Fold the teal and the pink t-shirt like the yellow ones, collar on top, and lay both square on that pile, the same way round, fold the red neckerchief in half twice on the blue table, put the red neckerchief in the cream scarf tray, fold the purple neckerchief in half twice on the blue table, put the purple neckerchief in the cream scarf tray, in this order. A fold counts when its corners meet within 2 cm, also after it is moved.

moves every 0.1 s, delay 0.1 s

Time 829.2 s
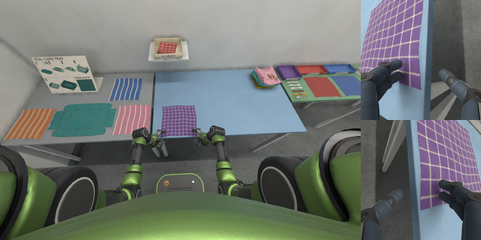C561 R528728342447569550498440580062t500460646i512539647m488539647e555654245 L470728339551570551502558419063t500540646i512460647m488460647e445654242

R500501499501500500500t500503500i500497500m500497500 L500501498501500500500t500497500
R500500498i500498500 L500500498m500503500
R500499498t500506500i500495500m500493500 L500499497t500493499i500506500m500507500
R500498498t500504500m500495500 L500498498t500496500i500505500m500505500
R500497498499500500500t500505500i500495500m500491500 L500497498499500500500t500495500i500505500m500509500
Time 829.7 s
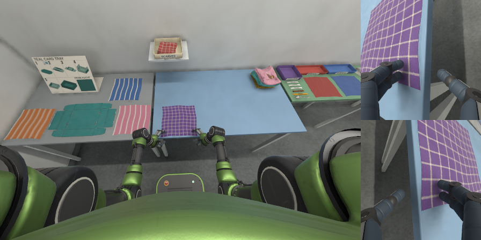C561 R528728342447568551498439579056t500464646i512536647m488538647e555654245 L470728339551569552502559419057t500537645i512464647m488461647e445654242

R500497498498500500500t500504500i500495500m500495500 L500497498t500497500i500505500m500505500
R500496499t500505500i500495500m500491500 L500496499498500500500t500495500i500505500m500509500
R500496499498500500500t500505500i500495500m500494500 L500496499t500495500i500505500m500505500
Rt500505500i500495500 L500496499t500495500i500505500m500505500
R500498497501500500500i500496500m500494499 L500497498501500500500i500505500m500506500
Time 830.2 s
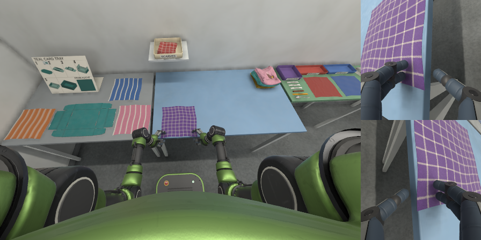C561 R528727342447569550498441580042t500471645i512528647m488532647e555654245 L470727339551570551502558418043t500529645i512471647m488467647e445654242

R500499497503500500500t500504500i500496500m500494499 L500498497503500500500t500496500i500505500m500506500
R500499496505500500500i500497500m500494499 L500499496505500500500m500506499
R500500495507500500500t500503499m500497499 L500500495507500500500t500497500i500503500m500506499
R501500496508500500500t500505498i500496499m500495499 L500500495508500500500t500500501i500501500m500503500
R501500496509500500500t500505498i500496499m500495499 L500500495509499500500t500497499i500503499m500503499
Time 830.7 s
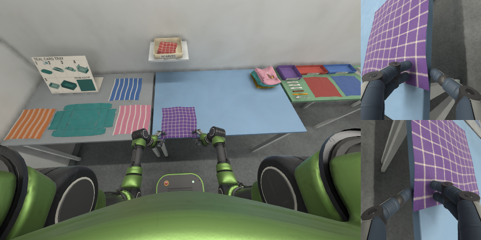C561 R528727341447567552498438578032t500476645i512523646m488527646e555654242 L470726338551568553501561421032t500524645i512477647m488474647e446654239

R501500496509500500500t500505499i500496499 L500500495509500500500t500498500i500502500m500503500
R500500495510500501500t500500502i500498501m500498501 L500501495510500500500t500497499
R500500495510500501500t500499502m500497501 L501501496510500500500t500494498i500504499m500504499
R500500495511500501500t500500502i500498501m500497501 L501501495511500501500t500497500i500503500m500505500
R500500496511501500500m500495500 L501501495512500501500t500498501
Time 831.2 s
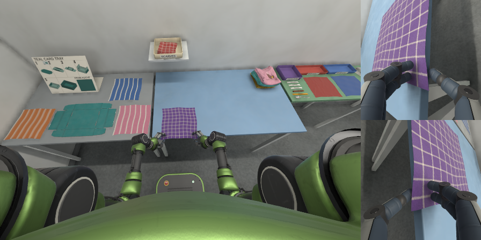C561 R528727339447560560498429570024t500480645i512519646m488524647e555653237 L470727337551561561502570429025t500521645i512480646m488477646e446653233

R500501496512500500500t500502500i500497500m500494500 L500501495512500501500t500499502i500502501
R500501496512500500500t500502499m500498499 L500501495512500500500t500501500i500499500m500501500
R500502495512500500500t500506498i500495499m500495499 L500501496512499500500t500496499i500503499m500504499
R500502495512500501500t500502499i500499499m500498499 L500501495513500500500t500498500i500502500m500504500
R500501496513500501500t500504499i500497499m500495499 L500501496513500500500t500497499m500502499
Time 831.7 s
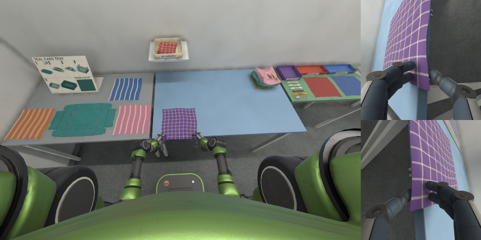C561 R528727338447550568498419558018t500483645i512516647m488520647e555652231 L470727336550551570501580441020t500518645i512482646m488480647e446652227

R500501496513500501500t500499501i500500501m500497500 L499502495513500501500t500494498i500504499m500504499
R500501496513501500500t500500501i500499500m500498499 L500502496513499501500t500499500i500499500m500501500
R500502496512501500500t500504499i500496499m500496499 L500501496513499500500t500498499i500502499m500503499
R501502497512500500500t500510496i500491497m500492497 L500501497513500500500t500502502i500501501m500502501
R501501498t500512495i500491497m500491497 Lt500499500i500501500m500502500
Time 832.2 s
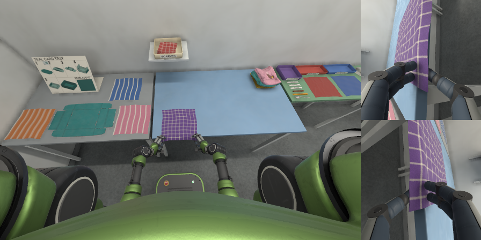C561 R528727337447537576499410544013t500485645i512514646m488517646e554651226 L470727335550538578501590455013t500514644i512485646m488483646e447651222

R501501498505500500500m500491497 Lt500495499i500504499m500504499
R500500499t500504499m500492498 L500500499t500488496i500509497m500509497
Rt500500501i500498500m500494499 L500500499501500500500t500490496
Rt500498501i500500501m500496499 Lt500494498m500507498
Rt500497502i500501501m500497500 Lt500500501i500501500m500505499
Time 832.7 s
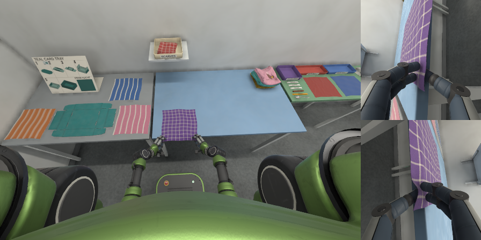C561 R529727337447531579499407536000t500494642i512507644m488514646e554651225 L470727334550532581501593463000t500506642i512491644m488487646e447651221

Rt500497502 Lt500502502i500500501m500503500
Rt500497502i500502501m500498500 Lt500503502i500499501m500502500
Rt500497502
Lt500502501
Lt500502501i500499501
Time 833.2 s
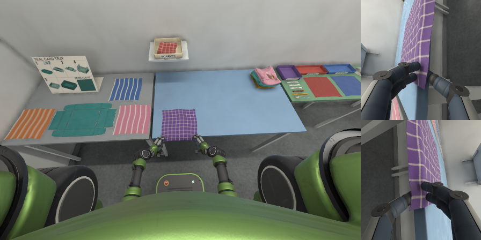C561 R528727337447531579499407536004t500491644i512509646m488515647e554651225 L470727334550531581501593464002t500508644i512491645m488486646e447651221

Lm500502500
hold
Rt500499500
Rm500498500 Lt500501500
hold
R500497501499500500500t500498501i500502501 L501497501499500500500t500502500i500499500m500502499
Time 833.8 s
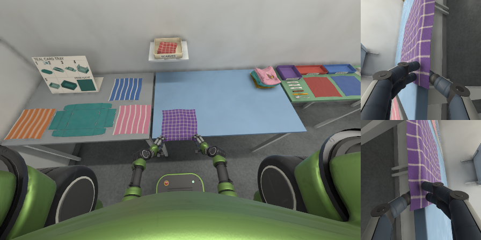C561 R528727337447531579499407537006t500489645i512509646m488515647e554651225 L470727334550531581501593463005t500510645i512490646m488486647e447651221

R500495501498500500500i500503501 L501495501498500500500t500503500i500498500
R500493501497500500500t500497501 L501493501497500500500t500504501
R499492501497500500500t500499500m500498500 L500492501497500500500t500502501m500501500
R499493501497500500500 L500493500497500500500
R499493501497500500500t500502499i500499499 L500494500497500500500t500499500
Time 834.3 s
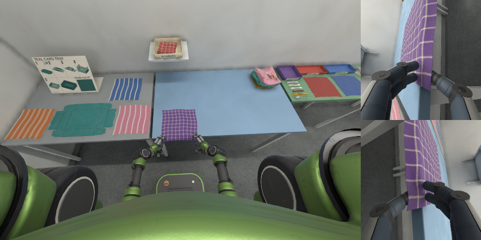C561 R528726337447534578499408539010t500486646i512512647m488513647e554651224 L470726334550533580501592461008t500513645i512488646m488487646e447651220

R500495501497500500500t500505498i500496499m500497499 L500495500497500500500t500495498i500503499m500503499
R500495501497500500500t500509497i500494498m500495498 L500496500497500500500t500499500i500499500m500500501
Rt500512495i500492497m500492496 L500496501497500500500t500496498i500503499m500503499
R500497501498500500500t500508497i500495498m500495498 Lt500497501i500503501m500504501
R500498501498500500500t500509496i500494498m500494498 L500498500498500500500m500505500
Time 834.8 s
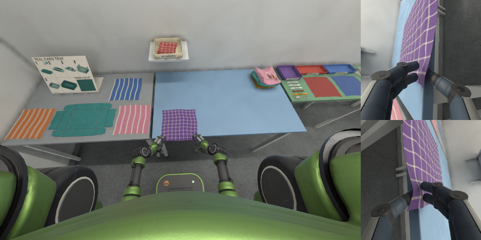C561 R528724337447537576499410543000t500492644i512507645m488509645e554651224 L470724335550537579501590457005t500511645i512489646m488488647e447651220

L500499500498500500500t500497501i500503501m500504500
L500500500t500495500i500505500m500506500
R500500499499500500500t500503499i500498499m500499500 Lt500494500i500506500m500505500
Rt500501500i500499500m500501500 Lt500494500i500506500m500505500
Lt500494499i500506499m500506499
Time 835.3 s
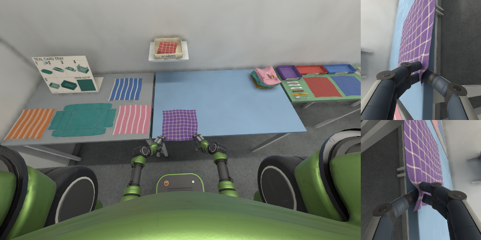C561 R528724337447538575499411545000t500494643i512506645m488506644e554651225 L470724334550539577501589455000t500507646i512494647m488494647e447651220

Lt500493497i500505498m500507498
Lt500487494i500509496m500511495
Lt500482491i500513494m500515493
hold
R500500500 Lt500483491
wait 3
R500498500 L501497502500500500500
R500497500 L500496502
R500495500499500500500 L500494502
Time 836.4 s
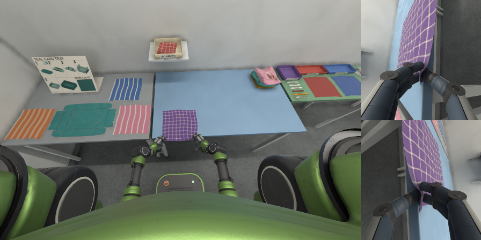C561 R528724337447539575499411545000t500494643i512506645m488507645e554651225 L470724334550539577501589454000t500507647i512497647m488495648e447651221

R500493500 L500492502500500500500
R500492500 L500491502
R500491500 L500491500t500487494i500508496m500511495
R500490500 L500490500t500490496i500506498m500508497
R500488500 L500488500499500500500i500506497
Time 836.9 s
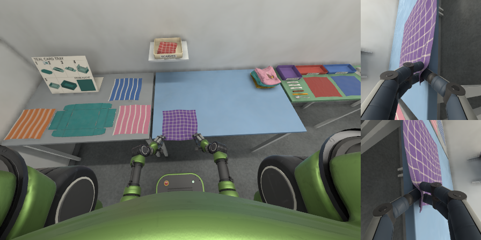C561 R528721337447540575499411546000t500494643i512506645m488507645e554651224 L470721335550540577501589454000t500507647i512497647m488495648e447651220

R500487500499500500500 L500487500
R500486500 L501486500
R500484500 L501485500m500509496
R500483499 L500484500499500499500
R500482499499500500500 L500482500
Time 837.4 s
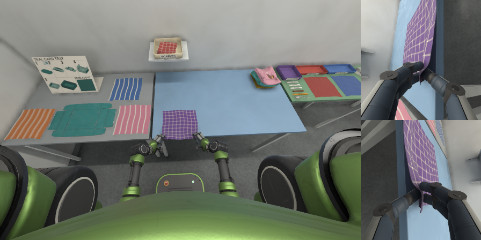C561 R528717338447540575499412547000t500494643i512506645m488507645e554650223 L470716335550540577501588453000t500507647i512496647m488495648e447650219

R500482499 L500482500
R500487500 L500486500499500500500
R500492500
hold
hold
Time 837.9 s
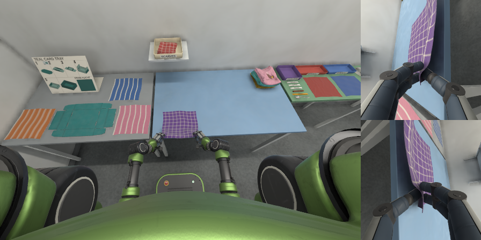C561 R528711338447541574499412548000t500494643i512506645m488507645e554650222 L470711335550541576501588452000t500507647i512496647m488495648e447650218

hold
R500493499499500500500 L500493499
R500486499498500500500 L500486499499500500500
R500479499 L500479498498500500500
R500475498497500500500 L501475498497500500500
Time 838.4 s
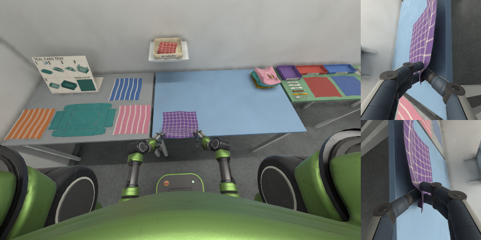C561 R528708337447542574499413549000t500494643i512506645m488507645e554650221 L470708335550542576501587451000t500507647i512496647m488495648e447650217

R500472497497500500500 L501472497497500500500
R500470496497500500500 L501470496497500500500
R499468495497500500500 L500469495497500500500
R499468494497500500500 L500468495497500500500
R500468494497500500500 L500468494497500500500
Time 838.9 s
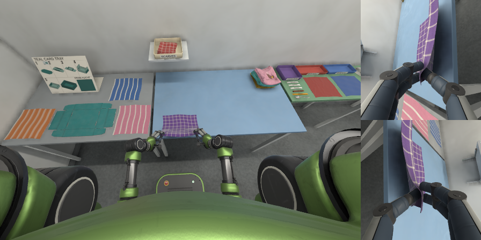C561 R528697336447545572499415552000t500494643i512506645m488507645e554649220 L470697334550545574501585448000t500507647i512496647m488495648e447649216

R500469494497500500500 L500468494497500500500
R500470494497500500500 L501469493497500499500
R500471493 L501471493
R500472492498499500500 L501472493498500499500
R500473492 L500474492
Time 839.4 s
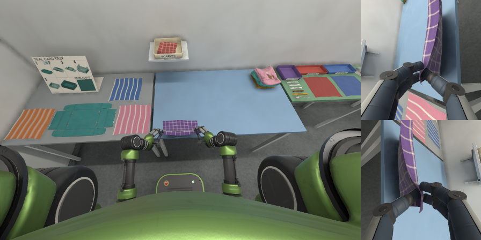C561 R528686334447548570499417556000t500494643i512506645m488507645e554649219 L470686331550548572501583444000t500507647i512496647m488495648e447649215

R500475492 L500474492499500500500
R500476491499500500500 L500476491
R500477491 L500476491
R500477491 L500478491
R500479490 L501479491
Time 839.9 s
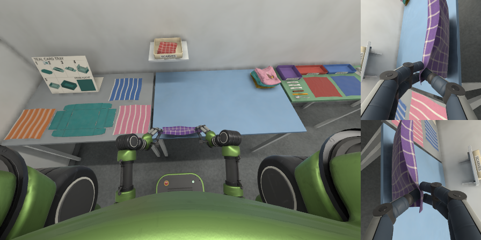C561 R528676331447549569498418557000t500494643i512506645m488507645e554648217 L470676328550549572501582443000t500507647i512496647m488495648e447648213

R500480490 L501480491
R500481490 L501481490499500500500
R500482491 L500482490
R501484491 L500484491
R501485492 L500485492
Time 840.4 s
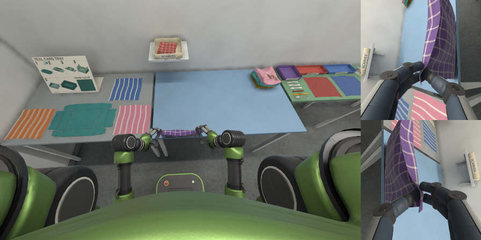C561 R528669327447549569498418557000t500494643i512506645m488507645e554648215 L470669325550549572501582443000t500507647i512496647m488495648e447648212

R501486492 L500487492
R500488493 L500488493
R500491495 L500491495
hold
hold
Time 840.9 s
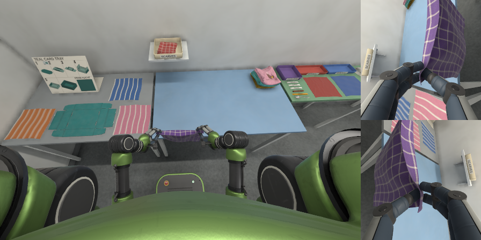C561 R528664325447549569498418557000t500494643i512506645m488507645e554647214 L470664322550549571501582443000t500507647i512496647m488495648e447647210

hold
R500500500
hold
hold
hold
